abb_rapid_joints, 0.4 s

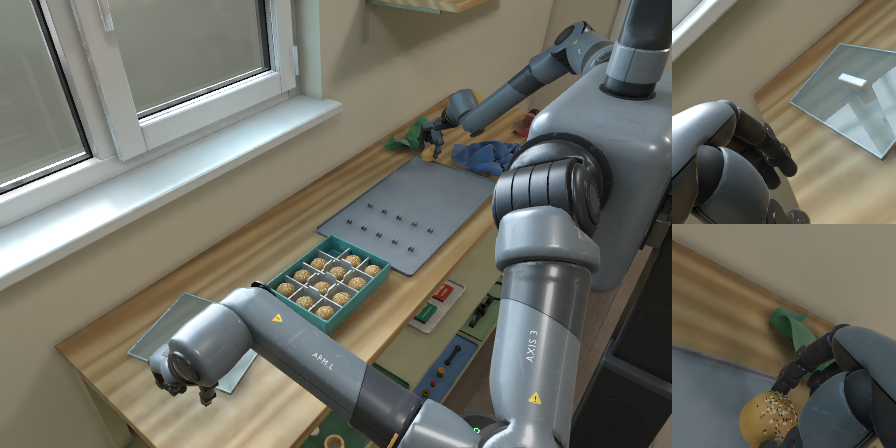R joints 64 75 -112 74 44 -15 86, 620 -534 63, 0 -1 -100, 93 -36 0, 21, tips 16 20 123, 26 72 125, 6 44 72, -13 40 64. L joints -29 48 29 117 60 -64 -5, 400 539 168, 0 0 -100, -100 0 0, 29, tips 17 -24 123, 26 -70 125, 6 -70 124, -13 -40 67. Torso joints 714. Base. Camera -57 740 801, 52 -62 -59, -77 -64 -1
T_ROB_R: MoveAbsJ [63.7,75.2,-112.0,74.1,43.5,-14.9,86.0], vmax, fine, tool0;
T_ROB_R: g_MoveTo 21.2;
T_ROB_R: Set_thumb [16.2,20.1,123.1];
T_ROB_R: Set_index [25.8,72.1,124.6];
T_ROB_R: Set_middle [5.6,43.5,71.9];
T_ROB_R: Set_ring [-13.2,40.1,63.7];
T_ROB_L: MoveAbsJ [-29.2,48.1,29.4,117.5,60.3,-64.5,-5.2], vmax, fine, tool0;
T_ROB_L: g_MoveTo 29.1;
T_ROB_L: Set_thumb [17.0,-24.3,123.3];
T_ROB_L: Set_index [25.6,-70.0,124.8];
T_ROB_L: Set_middle [5.6,-69.7,124.3];
T_ROB_L: Set_ring [-13.1,-40.4,67.0];
Set_torso [713.9];
Set_base [0.0,0.0,0.0];

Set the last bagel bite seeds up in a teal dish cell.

T_ROB_R: MoveAbsJ [72.9,82.4,-115.4,90.7,38.6,-19.0,84.8], vmax, fine, tool0;
T_ROB_R: g_MoveTo 5.9;
T_ROB_R: Set_thumb [18.0,30.7,121.9];
T_ROB_R: Set_index [24.8,62.5,122.6];
T_ROB_R: Set_middle [5.6,43.6,66.9];
T_ROB_R: Set_ring [-13.2,40.1,59.0];
T_ROB_L: MoveAbsJ [-29.2,48.2,29.3,117.5,60.2,-64.5,-5.1], vmax, fine, tool0;
T_ROB_L: g_MoveTo 29.3;
T_ROB_L: Set_thumb [17.1,-24.0,123.3];
T_ROB_L: Set_index [25.5,-69.9,124.1];
T_ROB_L: Set_middle [5.6,-69.5,124.4];
T_ROB_L: Set_ring [-13.1,-40.4,67.1];
Set_base [0.0,-0.1,0.0];
